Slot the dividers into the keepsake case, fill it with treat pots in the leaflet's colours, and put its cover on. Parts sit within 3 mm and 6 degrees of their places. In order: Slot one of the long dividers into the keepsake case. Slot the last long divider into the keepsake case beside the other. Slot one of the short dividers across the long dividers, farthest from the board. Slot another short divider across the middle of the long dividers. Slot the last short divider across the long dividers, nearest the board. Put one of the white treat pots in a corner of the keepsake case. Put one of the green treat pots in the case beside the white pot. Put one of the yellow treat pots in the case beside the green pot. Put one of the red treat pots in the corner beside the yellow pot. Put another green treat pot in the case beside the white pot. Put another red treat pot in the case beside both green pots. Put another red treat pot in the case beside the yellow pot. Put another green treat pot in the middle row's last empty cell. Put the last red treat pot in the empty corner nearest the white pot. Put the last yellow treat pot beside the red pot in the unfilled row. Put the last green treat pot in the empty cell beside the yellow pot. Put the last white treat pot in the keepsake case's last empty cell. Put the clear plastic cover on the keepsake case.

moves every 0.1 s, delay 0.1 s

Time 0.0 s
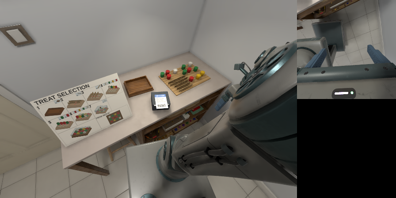C553 R590613323499600499598501521110e533523264 E488553

hold
R500498500
R500493500e500493500
R500486500e500485500
R500479500e500478501
R500475500e500477499
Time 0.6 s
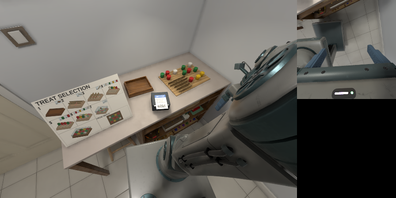C553 R590612323500600500598501521110e533523264 E488553

R500471500e500477498
R500473500e500477499
R500475500e500477500
R500477500e500477500
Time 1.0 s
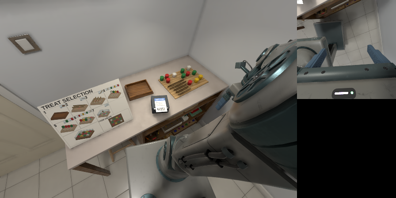C553 R590611323500600500598501521110e533522263 E488553

R500478500e500477500
R500478500e500477501
R500478500e500477501
R500477500e500477500
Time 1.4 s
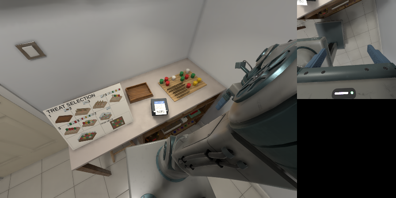C553 R590611323500600500598501521110e533523263 E488553

R500477500e500477500
R500478500e500477500
R500480500e500477501
R500485500e501478503
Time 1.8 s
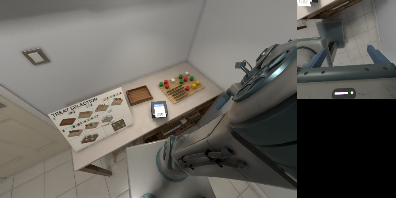C553 R590611323500600500598501521110e533523263 E488553

R500492500e501486503
hold
hold
hold
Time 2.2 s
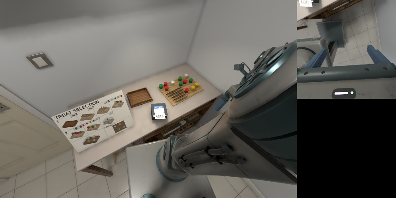C553 R590613323499600499598501521110e533523264 E488553

hold
hold
R500499500 E494500
E479500
E455500
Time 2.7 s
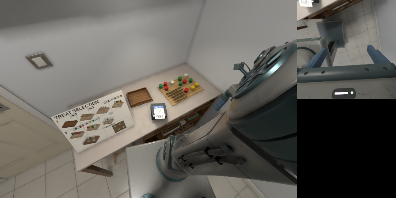C553 R589613324499600499598501522110e533523265 E487553

E427500
E398500
E373500
E351500
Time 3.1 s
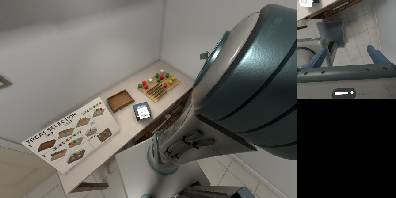C553 R560613346500600499587501549110e523523273 E471553

E334500
E322500
E316500
E315500
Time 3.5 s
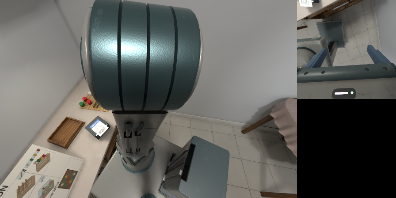C553 R465613356500600499528501596110e490523278 E426553

E320500
E330500
E345500
E365500
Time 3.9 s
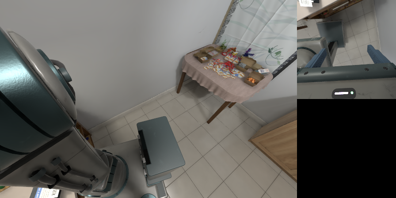C553 R394613303501600500458501591110e464523261 E385553

E389500
E417500
E448500
hold
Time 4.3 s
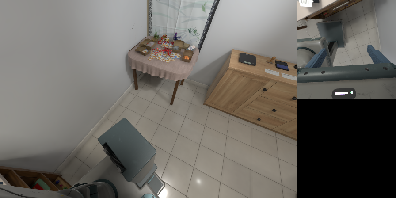C553 R376613259501600500427501569110e457523246 E364553

hold
hold
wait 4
E507499
E523497
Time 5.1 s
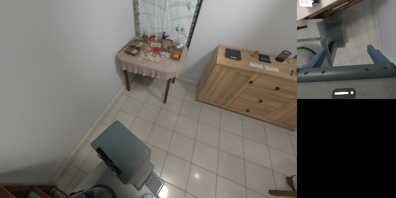C553 R375613252501600500423501564110e456523243 E360553

E548495
E577492
E605489
E630486
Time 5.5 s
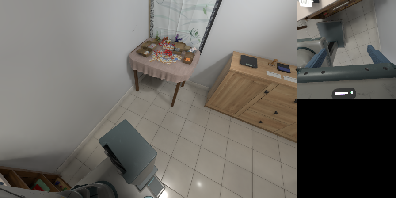C552 R379613270501600500434501575110e458524249 E369552

E651484
E667483
E678482
E684481
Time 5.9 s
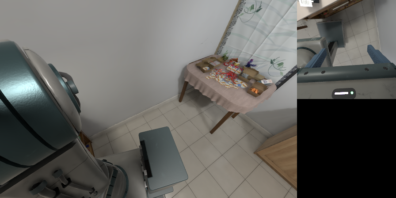C548 R426614336500600499494501600110e476525271 E406548

E684481
E678482
E666483
E650485
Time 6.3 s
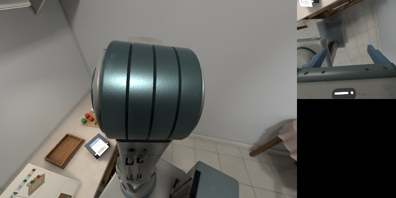C544 R504615360500600499556501583110e504526278 E444544

E628487
E603489
E574492
E544495
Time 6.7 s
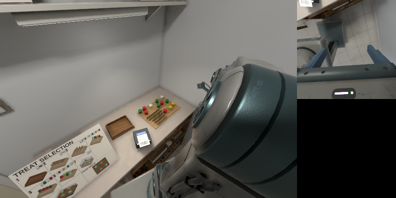C541 R572616337500600499592501539110e527527268 E477541

hold
hold
hold
hold
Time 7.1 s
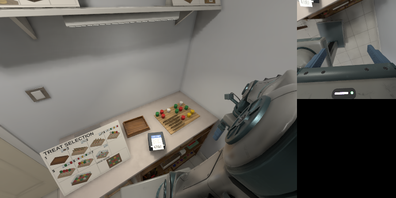C540 R587616325499600499597501525110e532527264 E486540

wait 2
B499500500
B493500499
B480500498
B465500496
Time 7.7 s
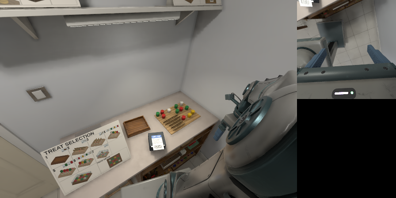C540 R587616324500600499597501524110e533527261 E486540

B452500495
B442500494
B436500493
B434501492
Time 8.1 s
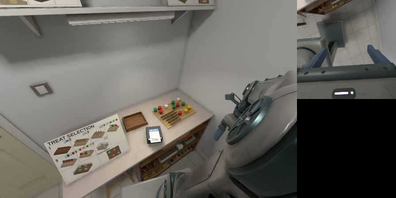C540 R587616324500600499597501524110e532527263 E486540

B435501492
B441501494
B450500497
B462500498
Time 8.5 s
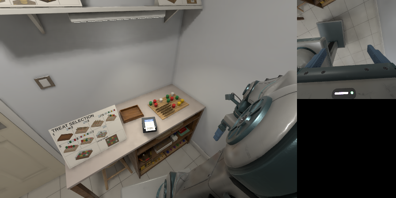C540 R587616325499600500597501524110e533527262 E486540

B476500498
B491500497
B501500492
B507500481
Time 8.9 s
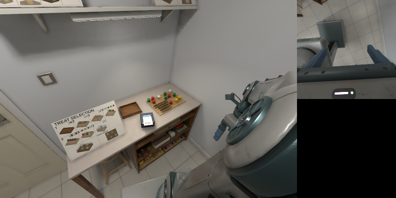C540 R587616325499600500597501524110e532527264 E486540

B509500465
R501500499 B512500451
B514499440
B517499432
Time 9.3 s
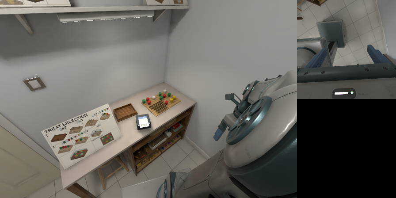C540 R587616325500600500597501524110e532527264 E486540

B519499425
B521499421
B521498416
R501500500 B521498415
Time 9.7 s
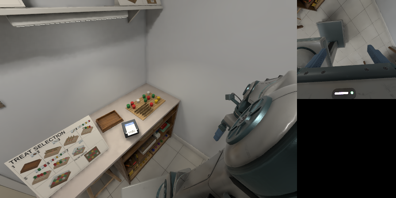C540 R587616324500600500597501524110e532527264 E486540

B521498416
B520498422
B519499428
B516499437
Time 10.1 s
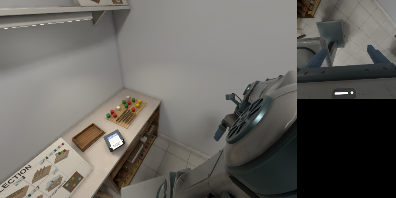C540 R588616324499600499597501524110e532527264 E486540

B514499448
R499500500 B510499458
B507500472
B504500485
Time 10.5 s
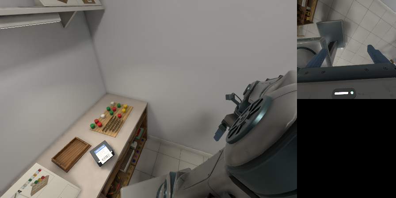C540 R587616324499600499597501524110e532527264 E486540

R500500500 B503500499
B504500510
B507500521
B510500532
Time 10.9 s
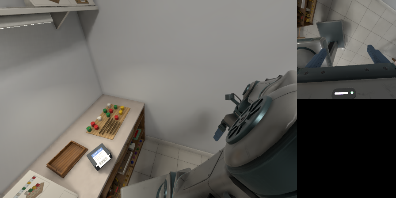C540 R587616325499600500597501524110e532527264 E486540

R499500501 B514500542
B518501552
B521501560
B523501568
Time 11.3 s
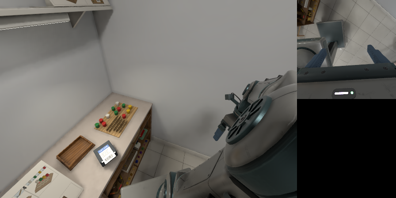C540 R587616325499600500597501524110e532527264 E486540

B526501573
B528502580
R499500501 B530502585
B530502589
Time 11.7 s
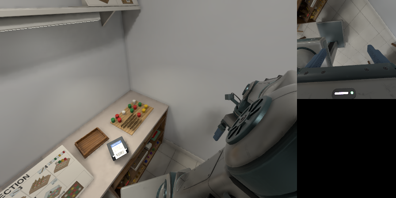C540 R587616325499600500597501524110e532527264 E486540

B531503589
B531503591
B531503589
B530503585
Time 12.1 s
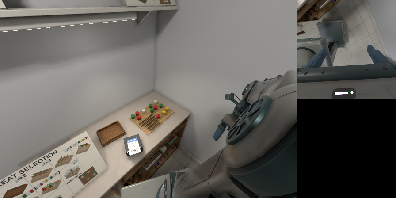C540 R587616325499600499597501524110e532527264 E486540

B529503582
B528502577
B526502570
B523502564
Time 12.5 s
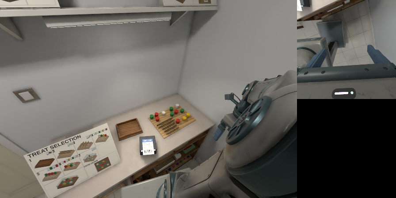C540 R587616325500600499597501524110e532527265 E486540

B520502557
B517501547
B514501537
B510501528
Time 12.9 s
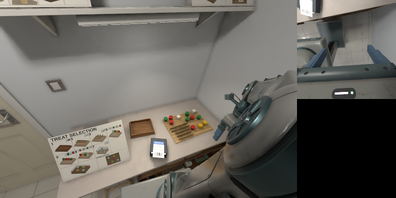C540 R587616325500600499597501524110e532527264 E486540

R501499499 B506501518
B502501508
hold
hold
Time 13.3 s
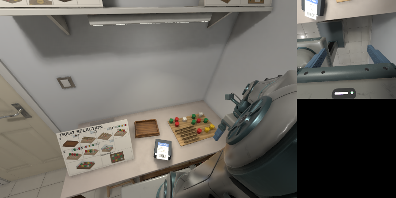C540 R587616325500600499597501524110e532527263 E486540

hold
hold
R499506506500503500460 B500500500
R497512513500508500460
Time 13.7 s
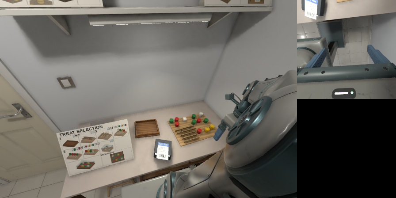C540 R587616325500600500597501524105e532527264 E486540

R495521522500513500460
R493527529500517500460
R492532533500519500461
R492533535500520500500
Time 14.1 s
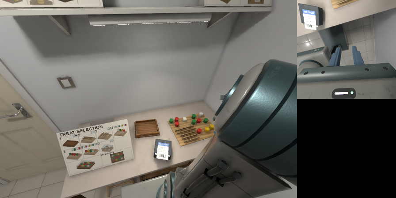C540 R585625334499600499600501505017e533526274 E486540

R493533535500521500500
R493532535501521500500
R492532535501520499500
R492533534501520499500
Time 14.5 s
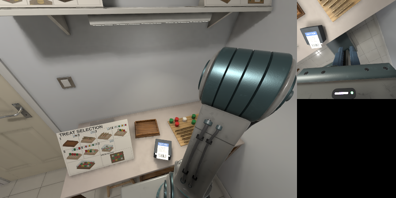C540 R582639348499600499597501476016e535528293 E486540

R492533534501520500500
R493532535501521500500
R492532535501521500500
R492532535500520500500
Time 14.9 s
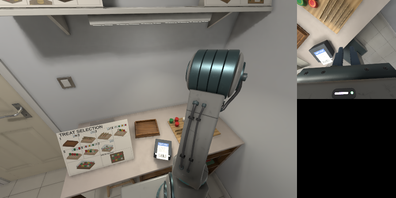C540 R579652362500600499586500450016e535534311 E486540

R492533534500520500500
R493533535501520500500
R492533535501520499500
R492532534501520499500
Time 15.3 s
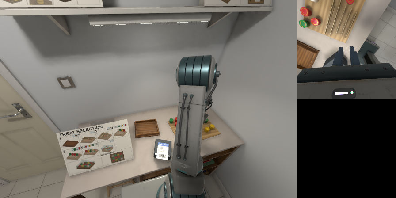C540 R575667378500600499566500425016e534546333 E486540

R492533535501520500500
R493533535501521500500
R494534533501521500500
R493534532501519500500
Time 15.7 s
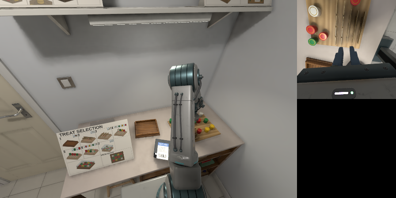C540 R572679390500600499545500411016e532555344 E486540

R494535527501514500500
R496535521500509500500
R498528512
R499519506
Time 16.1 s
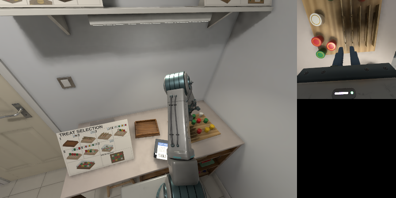C540 R570693400500600499528499404016e530569355 E486540

R499509501501500500500
hold
R500500500
hold
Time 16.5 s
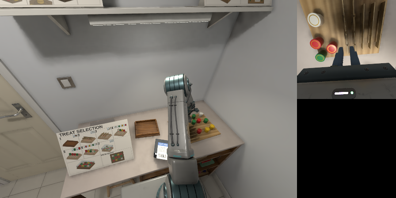C540 R570697401500600500528500404016e531573357 E486540

hold
R502505501
R504512501
R507522501500499500500
R508528501
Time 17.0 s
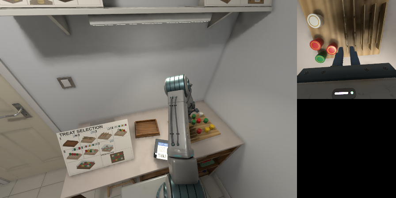C540 R571699402500600500528500404016e532574358 E486540

R507528501500499500500
R504524501
R501518500
R500513500
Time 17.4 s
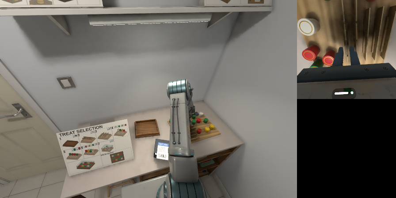C540 R573709402500600500529500404016e536582362 E486540

R500507500
hold
hold
R500500499500500500484
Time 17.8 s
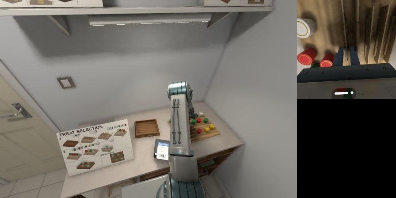C540 R573713402500600500529500404016e537585363 E486540

hold
hold
hold
R500499500
